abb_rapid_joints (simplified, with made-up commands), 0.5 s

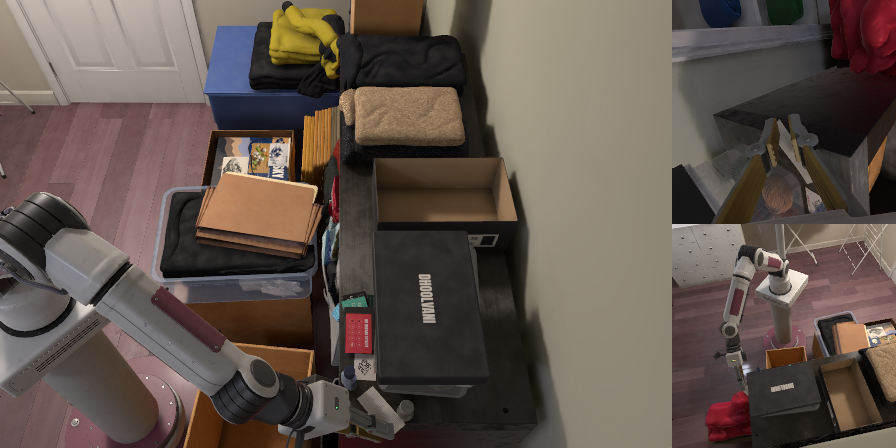R joints 79 40 81 51 27 20, 263 -727 995, 46 -53 -71, -47 53 -71, 14. Camera 15 -852 1958, 44 39 -81, 66 -75 0
MoveAbsJ [78.8,40.2,80.9,50.5,27.2,20.3], v10, fine, tool0;
g_MoveTo 14.2;

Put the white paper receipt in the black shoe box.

g_MoveTo 0.4;
